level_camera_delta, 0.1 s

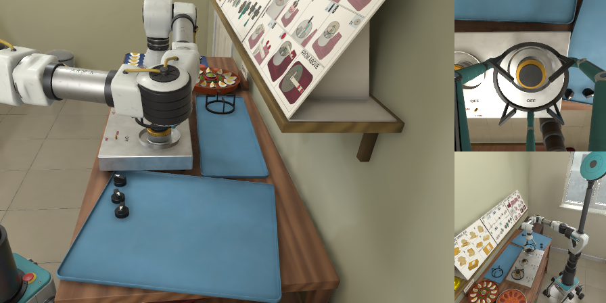R -165 511 1014, 0 100 0, -38 0 -93, 140, tips 0 -74 199, 66 39 200, -68 40 200. Base. Camera 665, 4 53 85, 100 -8 0

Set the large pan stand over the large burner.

R499504500500500500485t500532500i456475499m544473499 B500500500
